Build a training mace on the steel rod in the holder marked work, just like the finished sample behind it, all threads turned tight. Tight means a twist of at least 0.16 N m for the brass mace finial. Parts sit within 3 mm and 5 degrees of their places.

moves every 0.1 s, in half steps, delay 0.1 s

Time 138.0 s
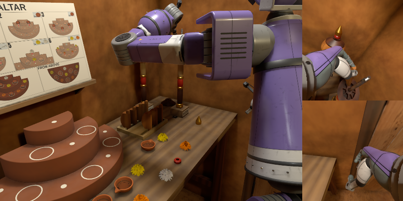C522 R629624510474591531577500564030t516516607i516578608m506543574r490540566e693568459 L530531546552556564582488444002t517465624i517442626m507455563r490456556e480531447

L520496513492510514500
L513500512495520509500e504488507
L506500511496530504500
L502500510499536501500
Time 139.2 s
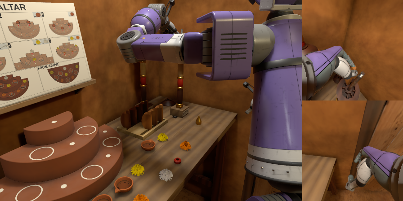C522 R629624510474591531577500563030t516516607i516578608m506543574r490540566e693568458 L537531551575564517530491405002t517465624i517442626m507455563r490456556e485530454

L506500505501528499500
L504500501500516500500
L501500501500506500500
hold
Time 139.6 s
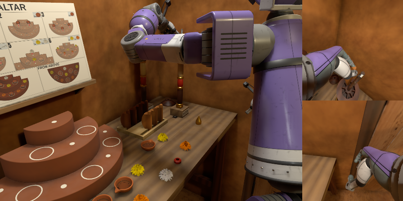C522 R629624510474591531577500563030t516516607i516578608m506543574r490540566e693568458 L538531552577563508517491402002t517465624i517442626m507455563r490456556e487531457

hold
Lt502489496i501513495
Lt501496499i500505499
Lt500501500i500499500
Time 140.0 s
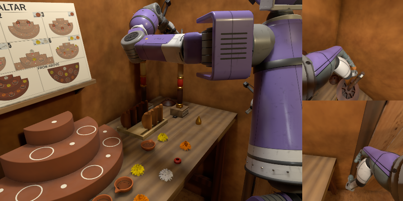C522 R629624510474591531577500564030t516516607i516578608m506543574r490540566e693568458 L538531552577563508517492402002t517466624i517442626m507455563r490456556e487531457

Lt500501500i500498500
Lt500501500i500498500
Lt500502500i500498500
Lt500503500i500496500m500500501r500501501
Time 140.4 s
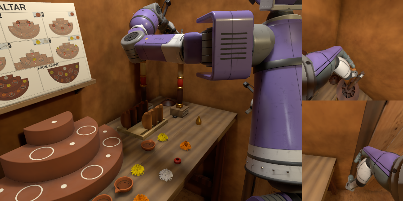C522 R629624510474591531577500564030t516516607i516578608m506543574r490540566e693568458 L538531552577563508517492402005t516467624i517439626m507455563r490456556e487531457

Lt500502500m500500502r500502503
Lt499501500i499498499m500500506r500501505
Lm500500506r500501505
Li499500500m500501504r500501506
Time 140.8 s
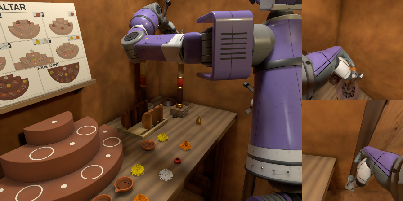C522 R629624510474591531577500564030t516516607i516578608m506543574r490540566e693568458 L538531552577563508517492402009t516470624i517436625m507455567r490458560e487531457

L501492501i499500500m500500502
L500482503m500500502
L499476504e503480506
L499480507m500500502r500501501
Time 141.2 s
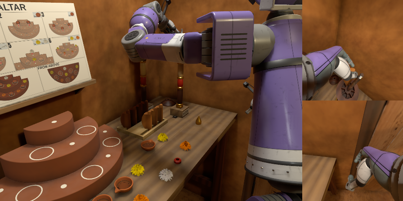C522 R629624510474591531577500563030t516516607i516578608m506543574r490540566e693568458 L538529552577563508517491402009t515470624i515436625m507456571r490459565e488530458

L494488521m500500502
L495500534
L497508527m500500502r500500501
L499514510
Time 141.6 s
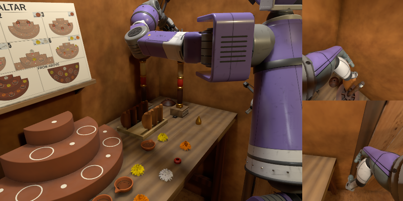C522 R629624510474591531577500563030t516516607i516578608m506543574r490540566e693568458 L537527557577563507517491402009t515470624i515436625m507456573r490460566e491527462

L500514497
L501514493
L503512491
L504510493
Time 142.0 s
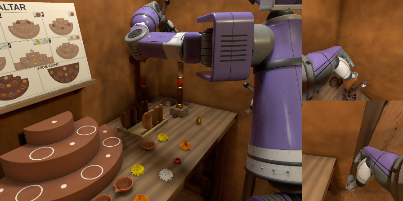C522 R629624510474591531577500564030t516516607i516578608m506543574r490540566e693568458 L537530556577563508517491402009t516470624i515436625m507456574r490460566e491528461

L503506494
hold
hold
Lt499501500
hold
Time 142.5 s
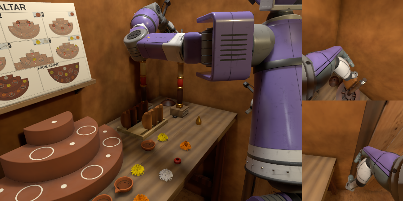C522 R629624510474591531577500564030t516516607i516578608m506543574r490540566e693568458 L538531555577563508517492402009t516470624i515436625m507456574r490460566e490529460

Le507514507
Le515530514
L501500501e522536518
Le525536518
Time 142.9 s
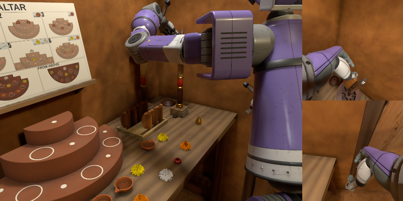C522 R629624510474591531577500564030t516516607i516578608m506543574r490540566e693568458 L538531556577563508517491402009t515470624i515436625m507456574r490460566e491532461

Le529536519
Le530538520
L500500500e533534520
Le537532521
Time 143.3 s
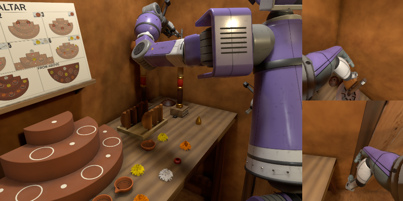C522 R629624510474591531577500564030t516516607i516578608m506543574r490540566e693568458 L538531556577563508517491402009t515470624i515436625m507456574r490460566e497540465

Le537526521
hold
hold
hold
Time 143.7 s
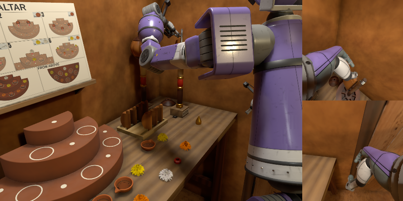C522 R629624510474591531577500564030t516516607i516578608m506543574r490540566e693568459 L538531556577563508517491402009t515470624i515436625m507456574r490460566e503545469

hold
L497496500t500501500i499499500
L486482498t500504500i499496500
L470464491i500496500
L453452478500496503500
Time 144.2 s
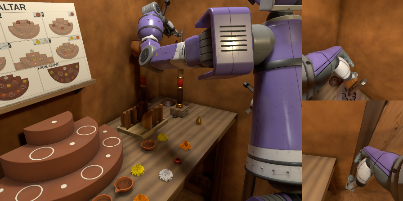C522 R629624510474591531577500564030t516516607i516578608m506543574r490540566e693568459 L537529555577563508517491402011t515471624i515435625m507456574r490460566e503544469

L442456459500492503500i500499500
L443488435502486504500
L448526415500480506500
L453552407500478506500e446572411
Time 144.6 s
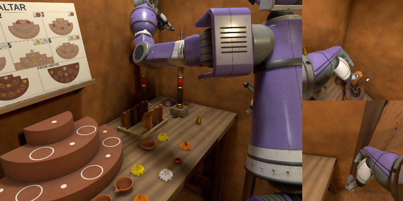C522 R629624510474591531577500564030t516516607i516578608m506543574r490540566e693568459 L526522548575565513523493403015t515474624i515432625m507456574r490460566e496542464

L457560411500478506500
L460570416500478506500
L462576418497476506500
L463578422497478506500
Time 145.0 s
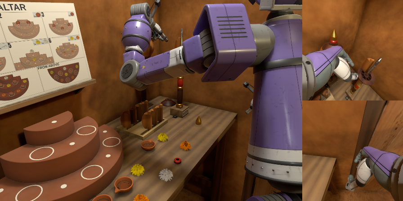C522 R629624510474591531577500564030t516516607i516578608m506543574r490540566e693568458 L516534529569568526540495408015t515474624i515432625m507456574r490460566e485556443

L464582425499478507500
L466586428499478507500e504556394
L469588430497478506500
L471590434497476506500
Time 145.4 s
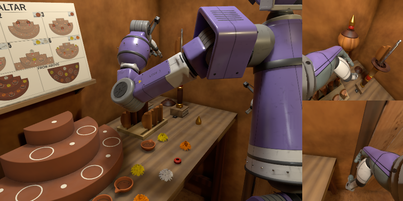C522 R629624510474591531577500564030t516516607i516578608m506543574r490540566e693568458 L507553512559571538557497418015t515474624i515432625m507456574r490460566e483571415

L468594435497476506500
L470594439497476506500
L473596441497476506500
L474600443496476507500
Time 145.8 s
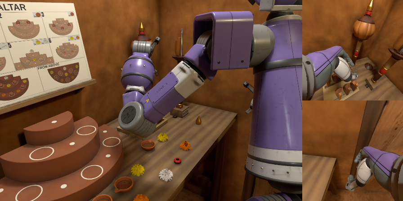C522 R629624510474591531577500564030t516516607i516578608m506543574r490540566e693568459 L501570501550573546568498427015t515474624i515432625m507456574r490460566e491580400

L476598447495478506500
L482602461496482504500
L491600478497488503500
L498586493499494501500
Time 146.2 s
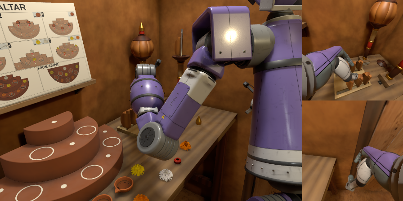C522 R629624510474591531577500564030t516516607i516578608m506543574r490540566e693568459 L495594490539577551580500440015t515474624i515432625m507456574r490460566e509589381

L503568500500496500500
L501536501
hold
hold
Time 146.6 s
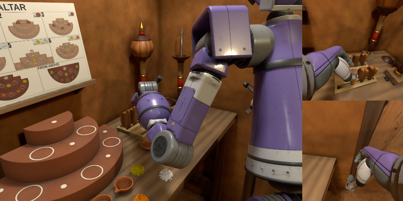C522 R629624510474591531577500564030t516516607i516578608m506543574r490540566e693568459 L496605490538577552581500441015t515474624i515432625m507456574r490460566e514591380

L500500500
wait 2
L504516507t500498500i500502500
L507532512t501493499i501507499m500501499r500500498
L509538514t500498500i500502500m499501500r500500499
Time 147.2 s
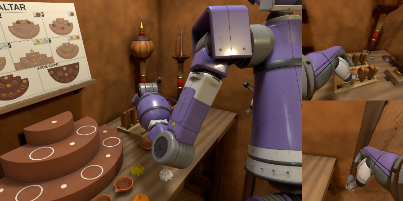C522 R629624510474591531577500564030t516516607i516578608m506543574r490540566e693568459 L496608491538577552581500441012t515472624i515434625m507456574r490460566e515592380

L506532511t501493498i501507498m500500499r500500499
L503518506t500503501i500497501m500500501r500500501
L501506501t500503501m500500501
Li499496501
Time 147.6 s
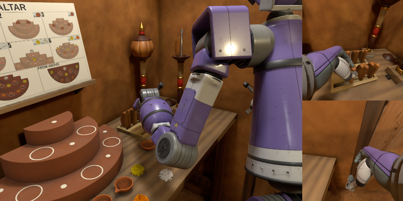C522 R629624510474591531577500564030t516516607i516578608m506543574r490540566e693568459 L497613492538577552581500441010t515471624i516435625m506457574r490460566e517593381

hold
Lt500497500i500503500
Lt500494500i500505500
Li500505500
Lt500495500i501506500
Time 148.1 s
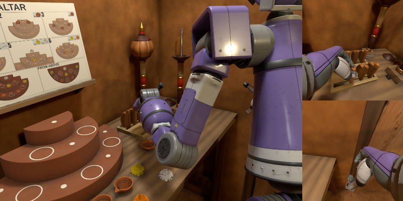C522 R629624510474591531577500564030t516516607i516578608m506543574r490540566e693568459 L497613492538577552581500442006t515468625i515438626m506457574r490460566e517593381

Lt500495500i501505500
Lt500498499i500503499
Lt501492497i501508497m500500498r500500498
Lt501486495i502514495m500500497r500500497
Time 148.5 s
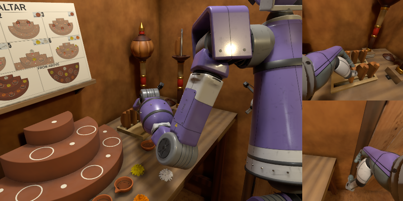C522 R629624510474591531577500564030t516516607i516578608m506543574r490540566e693568459 L497613492538577552581500442003t515467625i516441626m506457574r490460566e517593381

Lt501483494i502515494m500500497
L500500500i502515494m500500497r500500497
Li503515494m500500497r500500497
Lt502484495m500500497
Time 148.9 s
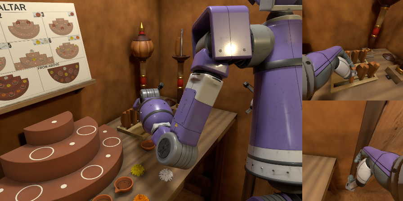C522 R629624510474591531577500564030t516516607i516578608m506543574r490540566e693568459 L497613492538577552581500442001t515465624i516442625m506456571r490460562e517593381

Lm500500497r500500497
L500498500
L500482500m500500497r500499497
L500462500
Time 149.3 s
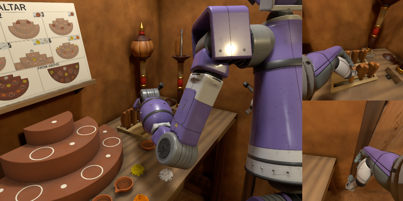C522 R629624510474591531577500564030t516516607i516578608m506543574r490540566e693568459 L497613492538577552581500442001t515465624i517441625m506456567r490460559e517593381

L500440500m500500497r500499498
L500426500
L499418501500502500500
L497414503m500499498r500498499
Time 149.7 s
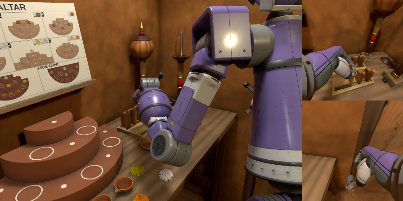C522 R629624510474591531577500564030t516516607i516578608m506543574r490540566e693568459 L497597492538577552581500441001t515465624i517441625m507456564r490459556e511591384

L494412503
L488410507
L474412516500500497500
L463416525501500496500
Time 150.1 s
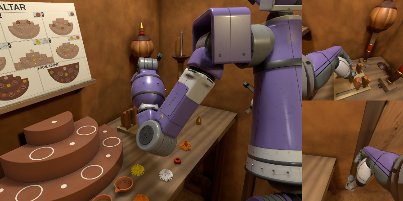C522 R629624510474591531577500563030t516516607i516578608m506543574r490540566e693568459 L495581494538577552581500441002t515465624i517441625m507455563r490457556e503588390

L460412534501500496500
L469404539501500496500
L483402542501500496500
L497402544503500494500
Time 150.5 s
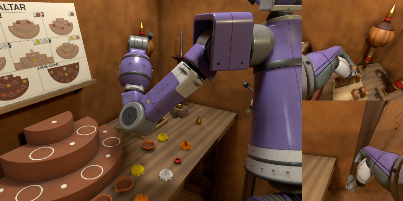C522 R629624510474591531577500563030t516516607i516578608m506543574r490540566e693568459 L488559502541575552581497441002t515465624i517441625m507455563r490457556e486576408

L510400548503500494500t503484494
L520404549500500494500
L531408548498500496500
L541412550498500496500
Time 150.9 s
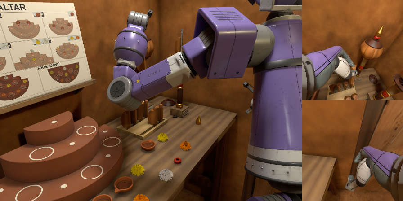C522 R629624510474591531577500563030t516516607i516578608m506543574r490540566e693568459 L491541511544573552581494441001t516465624i517441625m507455563r490457556e479563419

L548424548497500494500
L553436549497500494500
L557454559500500494500
L559472572503500494500
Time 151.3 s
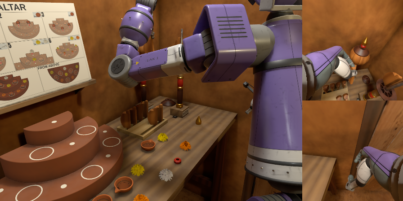C522 R629624510474591531577500563030t516516607i516578608m506543574r490540566e693568459 L501526521546573550580489442001t516464624i517441625m507455563r490457556e478549437

L559486580503500494500
L558494582503500494500
L556498580
L555502576503498494500
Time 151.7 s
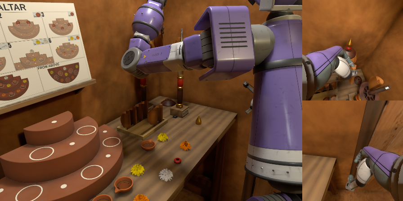C522 R629624510474591531577500563030t516516607i516578608m506543574r490540566e693568459 L514524538549571550580486441001t516464624i517441625m507455563r490457556e487545454

L554506559
L554512539
L547512517
L540514502
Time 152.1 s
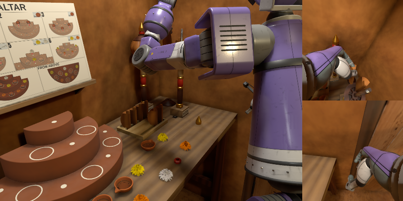C522 R629624510474591531577500563030t516516607i516578608m506543574r490540566e693568459 L526526549550570551580485442001t516464624i517441625m507455563r490457556e498545465

L523510496501500499500
hold
hold
hold
